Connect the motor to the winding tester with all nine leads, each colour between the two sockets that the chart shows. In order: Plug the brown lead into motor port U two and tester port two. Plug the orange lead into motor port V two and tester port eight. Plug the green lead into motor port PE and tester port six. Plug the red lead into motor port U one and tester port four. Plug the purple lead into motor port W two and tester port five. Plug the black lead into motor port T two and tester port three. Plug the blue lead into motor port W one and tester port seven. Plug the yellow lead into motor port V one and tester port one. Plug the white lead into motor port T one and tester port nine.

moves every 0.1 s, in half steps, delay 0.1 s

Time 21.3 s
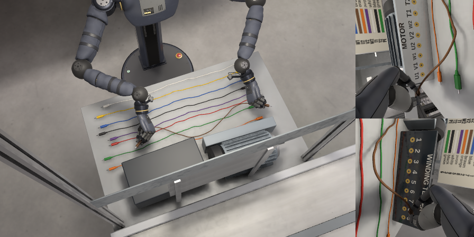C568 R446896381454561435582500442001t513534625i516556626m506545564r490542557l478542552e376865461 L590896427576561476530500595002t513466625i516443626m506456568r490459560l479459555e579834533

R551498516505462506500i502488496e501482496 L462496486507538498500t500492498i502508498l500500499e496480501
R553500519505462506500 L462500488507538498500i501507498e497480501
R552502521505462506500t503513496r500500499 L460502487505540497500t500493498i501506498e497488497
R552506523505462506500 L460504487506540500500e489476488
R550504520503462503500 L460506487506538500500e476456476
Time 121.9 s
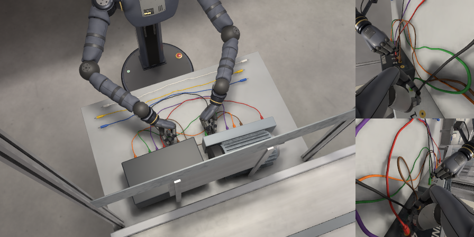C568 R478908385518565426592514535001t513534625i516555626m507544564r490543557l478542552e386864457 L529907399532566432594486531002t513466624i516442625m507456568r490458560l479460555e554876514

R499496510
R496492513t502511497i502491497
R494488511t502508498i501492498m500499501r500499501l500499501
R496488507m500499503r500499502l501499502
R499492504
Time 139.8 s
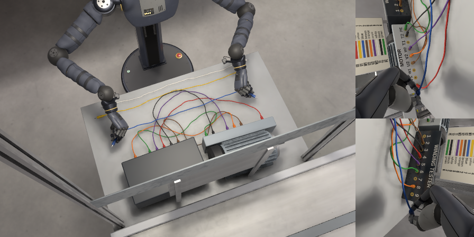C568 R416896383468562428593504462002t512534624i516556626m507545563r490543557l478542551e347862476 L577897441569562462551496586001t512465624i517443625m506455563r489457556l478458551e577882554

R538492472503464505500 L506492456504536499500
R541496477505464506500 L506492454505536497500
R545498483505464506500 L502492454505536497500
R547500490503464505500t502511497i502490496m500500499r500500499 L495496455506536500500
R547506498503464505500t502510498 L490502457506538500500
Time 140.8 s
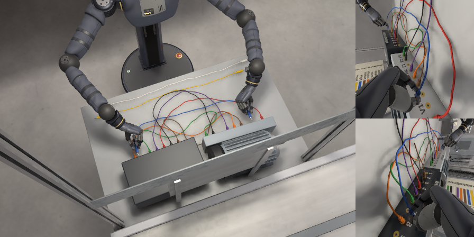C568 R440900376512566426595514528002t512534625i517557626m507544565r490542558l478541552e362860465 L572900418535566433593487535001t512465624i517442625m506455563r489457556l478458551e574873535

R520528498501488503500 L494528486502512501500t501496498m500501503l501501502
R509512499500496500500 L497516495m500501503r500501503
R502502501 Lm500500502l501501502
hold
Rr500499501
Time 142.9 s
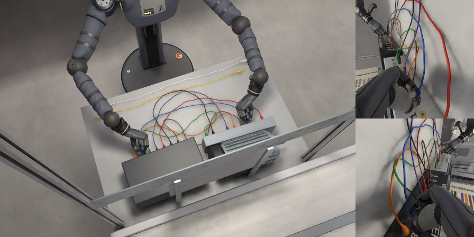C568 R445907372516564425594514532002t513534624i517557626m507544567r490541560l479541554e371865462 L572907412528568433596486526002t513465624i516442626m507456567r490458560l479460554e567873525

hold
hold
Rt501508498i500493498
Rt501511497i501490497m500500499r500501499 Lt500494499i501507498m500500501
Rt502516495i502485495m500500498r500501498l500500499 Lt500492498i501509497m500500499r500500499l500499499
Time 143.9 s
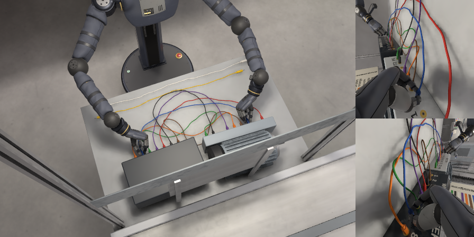C568 R446907371516564425594514532000t513535624i522555626m507545564r490543557l478542552e372865462 L572907412528568433596486526001t513465624i517443625m507456564r490457557l478459552e567873524

Lt500485495i502515494r500499499
Rt506517494i491483492 L502502494t500483494i502517493
Ri490486493 Lt501482493i503518492
hold
Rt508514495i495483492r499501499 Li503518493
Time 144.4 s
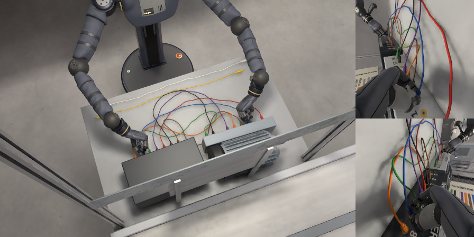C568 R446907371516564425594514531000t508540623i520555626m507545563r490543556l478542551e373865462 L573907411528568433596486526000t513464624i517443625m507455563r490457556l478458551e566872523

Rt506509497i502489495 Lt501482494
Rt506506498i501492497 Lt500489497i500511496
R496508499t505500500i499498499m500499504r500499502l500500501 L499502496t501498500i502502500
R495508503501498498500t505493502i499507501m500500506r500499505l500499504 L498504499497500501500t501501500i502499500
R491510510502496494500t505490502i499511501m499499509r500497509l501498505 L497506510491496503500t500502500i501498500
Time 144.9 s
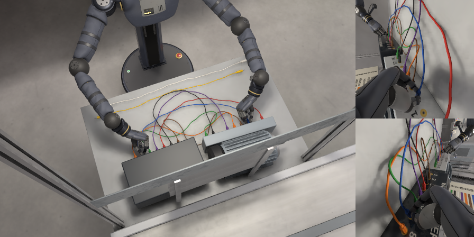C568 R446907371516564425594514532000t511542622i517551624m507544565r490543557l478542552e373865461 L573907411528568432596486526002t513465624i517442626m507455563r490457556l478458551e566872523

R486510517502496492500m499499507l500498504 L495508517486494506500i501499499
R486508517503498490500t504492501i499506501m500499504 L496504520489496509500
R494502513503498490500t502496501m500500502r500500502l500500502 L499502516495500509500
R498500506t500499500 L501500509498500506500m500500501
R499502502501500498500m500500501l501500502 L499502502t501500500i498499501m500501505r500500503l500500503
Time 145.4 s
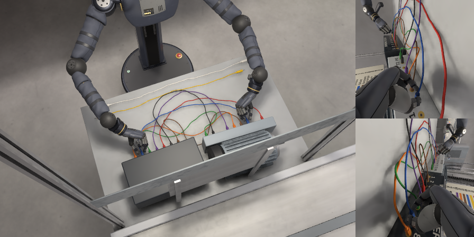C568 R444908374523564427594506534007t516530624i516561625m506544573r490540565l478540557e369868464 L572908414526564428595494529004t513467624i518441625m507455563r490457556l478458551e569878530

Lt502501500i498498501m500502507r500502506l501502505
Rt500501500 Li498498500m500502508r500504505l501503506
Rl500500501 Lm500500502r500502505l500501503
Li499499500m500500502r500500502l500500502
Rl500499501 L499500502m500500502r500499503l500500502
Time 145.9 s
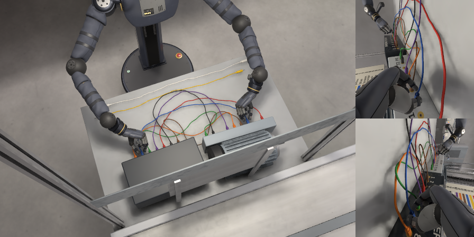C568 R444908374523564427594506534006t515532624i516562625m506544574r490540566l478540559e368868464 L572908414526564428595495529005t514468624i516439625m507457571r490460563l478460557e569878531

R499500502 Lm500500502r500500502l501501503
Lm499500502
Lr500501501
hold
Rt500502500i500498500 Lt501498500i500503500m500500501
R501500503t500505500i501495500 Lt500496500i500506500
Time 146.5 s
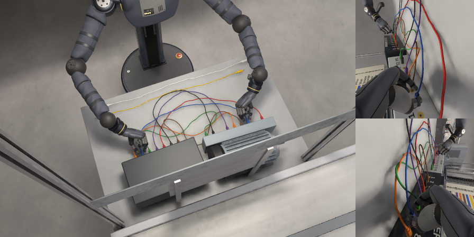C568 R444908374523564427594506534006t515532624i516562625m506544574r490540566l478539560e368868464 L572908415526564428595495529006t514468624i516438626m506457574r490460566l479461560e569878531

R503500505 L499500502t500496500
R502500501t499504500i500495500 L500500500t500496500i501506500
R501500496t500505500i500495500 L501500496t500496500i501506499
R503498490t500502499i500498499 L503500490t500496500
R504496487t500507497i501493497m500500499r500500499l501501499 L504500487t501495498i501507497l500500499
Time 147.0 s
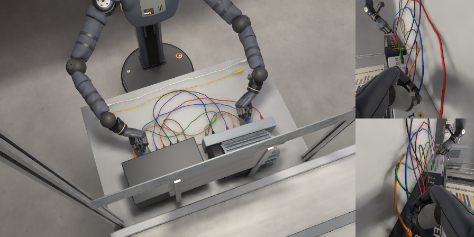C568 R444908375523564427594506534000t515536625i516556626m506544574r490540566l478539560e368868464 L572908414526564428595495529000t515464625i516445626m506457574r490460566l479461560e569878531

R505496483m500500497r500500497l501501498 L505498483t501487495i502514495m500500497r500500498l500500498
R507498479i501494498l501500497 L506498481t501479491i504521491r500500497l501500497
R507500479m500500497l500500498 L509500480i504522490m500500497r500500497
R505502477r500501498 L509502478m500500497r500500497l501499497
R505502478 L509502480m500500497r500500497
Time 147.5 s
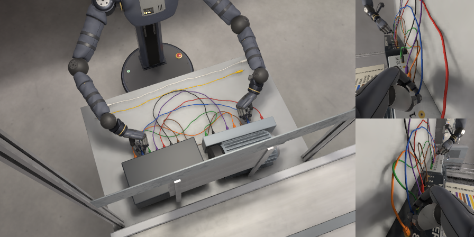C568 R445907373523564427594506535000t517536624i516555625m506544571r490540563l479539557e371868463 L572908413525565428596495529000t516463624i516447625m506457571r490460563l479461557e567877528

R506502481 L508500482m500500497l500500498
L509502480m500500497r500500497l500500498
hold
Lm500500497r500499497l500499498
hold
Rt497506498i500496498m500500499l500500499 Ll500500498
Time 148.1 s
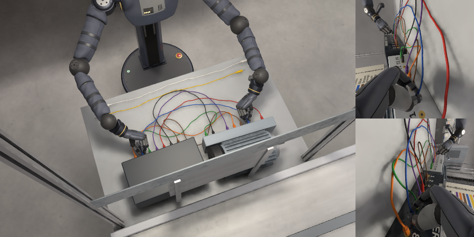C568 R445907372523564427594506535000t517536624i517556625m506544570r490541562l478539557e373868463 L572907412525565428596495529000t517463624i517447625m506457566r490460558l479460553e567876526

R503502490t499503499i500498499 L506502489t500484494i503516493r500500501l501500500
R499502502t500499500i500501500m500500501l500500501 L502502501t499495498i500503498m500500502l501502502e514500517
R497498510t500498500i500502500m500500501l500500501 L498500508t498504500i497493500m500501507r500501505l500501506
R495488515t501497500i500503500e477488505 L493490517t497507501i493490500m500501508l500501505
R493474521t500497500i499503500e476480503 L491472520t498508501i496491500m500500506
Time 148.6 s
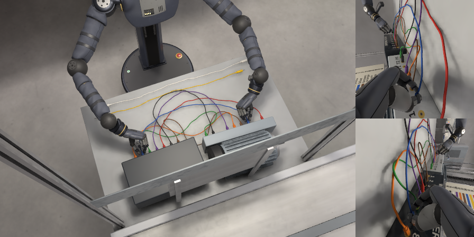C568 R445907373523564427594506534001t517535624i517557625m506544571r490541562l478539557e370868464 L572907413526564428595495530000t516464624i517443625m506458569r490460561l479461556e569877529

R491462520t499498500i499504500m500500501r500500502l501500501 L493462523t499504500i498495500m500499503r500500502l500500502
R493470515t498498500m500500502 L495472515i500499500r500500502
Ri499503500m500500502r500499503l501500502 Li500501500r500500502l500500502
Rm500500502r500500502 L501498498r500500502
Rr500500502 L501500498
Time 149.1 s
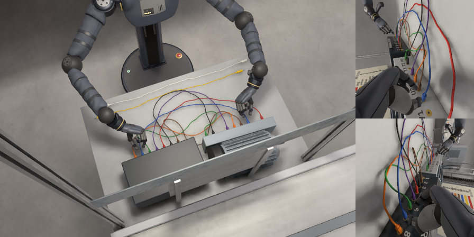C568 R444901377523564427594506534007t516531624i515562625m506544573r490541564l479539558e365864465 L571901417526564428595495529007t515469624i515437626m506457574r490460564l478461559e572875534

Ri500501501m500500501r500500501l500500501 Lr500499501
hold
hold
R500498500
hold
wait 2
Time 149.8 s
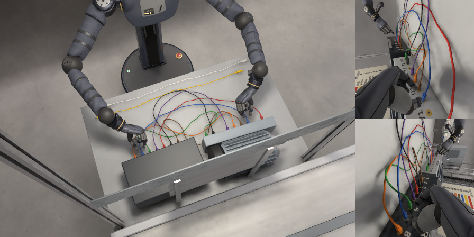C568 R444901377523564427594506534007t516531624i515563626m507544574r490541566l479539560e365864465 L571901417526564428595495529007t515469624i515437625m506457574r490460566l478461560e572875533

R485494514500510500500t500499501 L498492518498490499500i500499500
R473488527499520497500 L496486539497478501500
R465482537499530497500 L494482553497470501500
R464484541499534497500 L491484554497466501500
R465488539499536496500 L492490552495464503500
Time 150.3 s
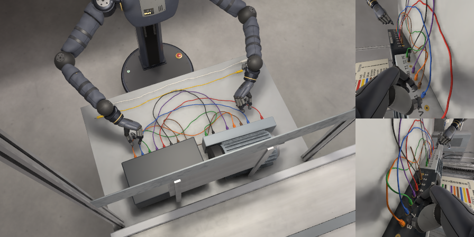C568 R437898382511563423598505518008t515530625i515563626m507544574r490541566l479539560e356861469 L571899425537563432589495545008t515469624i515437625m506457574r490460566l478461560e577876542

R465496537500536494500 L493494550495464503500
R465498537499536496500 L493498550497464503500
R463498539497536497500 L493498550497462503500
R461500536497538497500 L494500551497462503500
R464500535497538495500 L494500551496462501500
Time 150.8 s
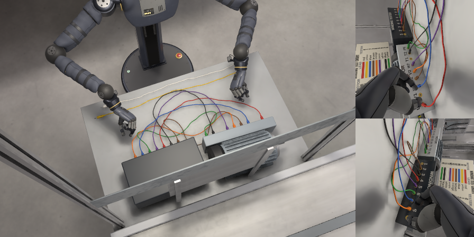C568 R427897392488562422599501486008t515530625i515563626m507544574r490541566l479539560e345859477 L569898439557562446569499572008t515469624i515437625m506457574r490460566l478461560e580878556

R464500535499538496500 L494502551496462501500
R461502536499538496500 L494502551497462501500
R461502536497536497500e489502513 L497500549497462501500
R464500535497536497500 L497500549497462501500e490520505
R462500534499538497500 L495502549497462501500e489520503
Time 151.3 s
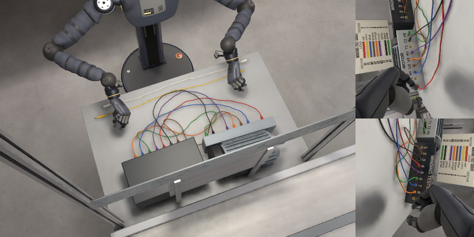C568 R416898402465561429589497454008t515530625i515563626m507544574r490541566l479539560e341862483 L569897453571561465541503591008t515469624i515437625m506457574r490460566l478461560e578884562

R462502534499538496500 L494504551497462501500
R464502535499536497500 L494502551497462501500
R463502537499536497500 L496502551497462501500
R464504535499538497500 L497504549497462501500
R462506534499538497500 L496508547497462501500
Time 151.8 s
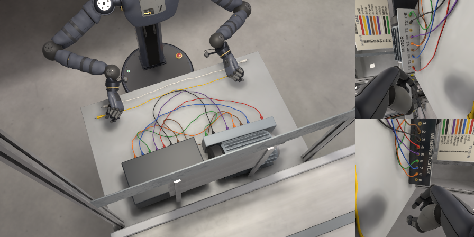C568 R405898412446562444568493427008t515530625i515563626m507544574r490541566l479539560e339863485 L568898468578562489508508599008t515469624i515437625m506457574r490460566l478461560e574890562

R464514533499536497500 L496516547499462502500
R465520531499536497500 L496522545499462502500
R468530528499536497500 L498530539499462502500
R472536523501534498500 L499536535499464502500
R477538520501522498500 L499540531500478500500
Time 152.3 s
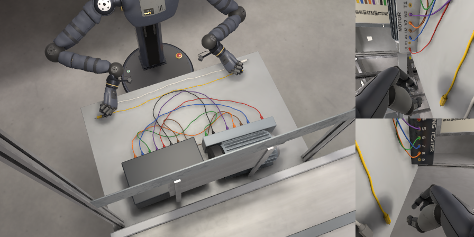C568 R395903421432563463540490409008t515530625i515563626m507544574r490541566l479539560e341867485 L567903481576564514474510596008t515469624i515437625m506457574r490460566l478461560e568897560

R482536517 L498538527500492500500
R488522511 L499524516
R496508505
hold
hold
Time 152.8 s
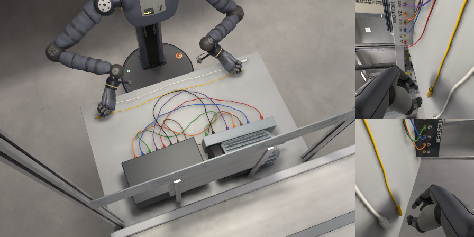C568 R392909424430564467534490407008t515530625i515563626m507544574r490541566l479539560e341870486 L567909485575564518468511594008t515469624i515437625m506457574r490460566l478461560e566900564

hold
hold
R498514499 L499516502e503498503
R497532497500502500500e503506499 L498532499
R499538497e505508497 L500536500
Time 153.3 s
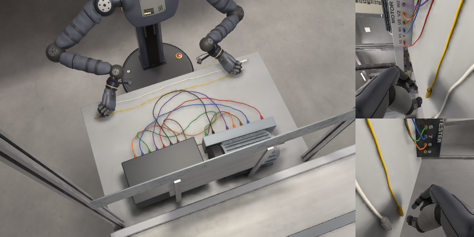C568 R392911424430564468534490406008t515530625i515563626m507544574r490541566l479539560e341870486 L567912485575564518468511594008t515469624i515437625m506457574r490460566l478461560e566900564

R500534500 L500534500
R501528503 L499528502
R499520502 L499520502
R500510500 L500510500
Rt501500500
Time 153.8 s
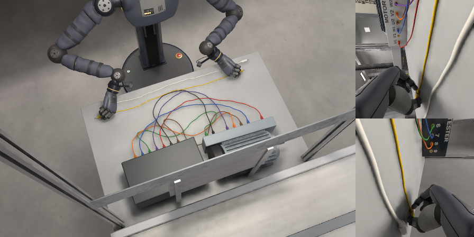C568 R392918424430564468533489406008t513531625i515563626m507544574r490541566l479539560e342873486 L567918485575564518468511594007t513469624i515437625m506457574r490460566l478461560e565901566

Lt503501501
Rt503499500 Lt504502501
Rt503505500i500495500 L500504500t503498501i500504500
Ri500494500 Lt503496501i500505500
Rt503506500i501494500 Lt503495500i500505500
Rt503506500i501493500 Lt503494500i501506500
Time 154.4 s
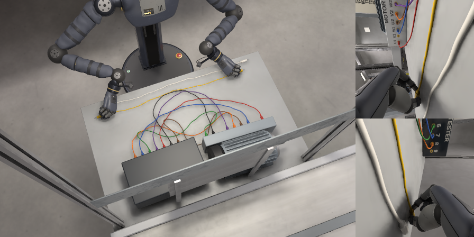C568 R392919424430564468533490406003t512533625i516559626m507544574r490541566l479539560e342873486 L566918485575564518468511594004t512467625i516440626m506457574r490460566l478461560e565902566

Rt503504499i501495498 Lt503493500i500503500
Rt503508497i501491496m500500498r500500498l500500498 Lt504496499i501504499
Rt504510497i502490496m500500497r500500497l501500497 Lt504492497i501508497m500500498r500500498l500499498
Rt504511497m500500497 Lt505491496i502510496m500500497r500500497l501500497
Rm500500497r500500497l501501497 Lt504489497i502511496m500500497l501499497
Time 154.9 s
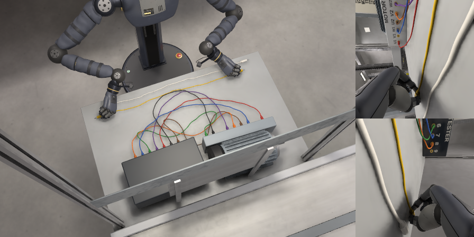C568 R392919424430564468533490406002t512534624i516557626m507544572r490541563l479539557e342873486 L567919485575564518468511594001t512465624i516442626m506457573r490460565l478461559e565902566

R500494500m500500497r500500497 L500494500i502510497m500500497r500500497l501499497
R500484500 L500484500m500500497r500500497
R499470497t503509497i501492497m500500497r500500497l500500498 L501470498t503491498i501508498m500500497l500500498
R500464500t501506498i500494498m500500497l500500498 L500464500t501494498i500506498m500500497r500500497l500500498
R499474502r500501498 L499474502r499499498
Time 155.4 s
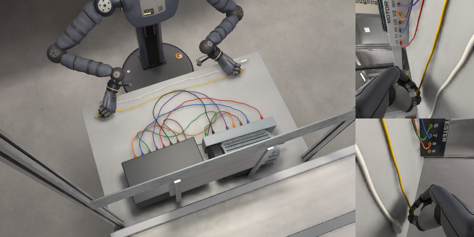C568 R392914424430564468533490406002t514534624i517557626m507544567r490541560l479540554e341872486 L567915485575564518468510594001t514465625i516442626m506456568r491460560l479460555e565901565

R500490500m499500500r500501500 Lr499499499
Ri501495499m500500501r500501501l500500501 Lr500499501l500500501
hold
Lt501493499i501505499m500500501
hold
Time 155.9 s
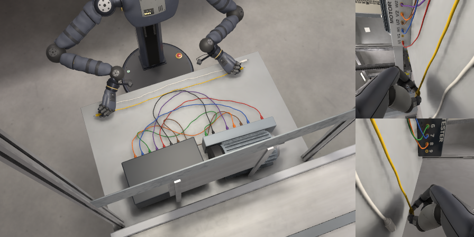C568 R392912424430564468533490406002t514534624i516558626m507544567r490542560l478540554e341870486 L567912485575564518468510594002t513466624i516443626m506456567r490459560l479460554e566901564

R507492492500496500500 L503494490500504500500
R519476472501490503500t500506499i501493498m500500501r500500501 L509480471503512499500
R533462454501482503500 L513472460504520499500
R543456442503472503500 L514470456505530497500
R550458440503464505500 L513470458505536497500t500493498i501507497
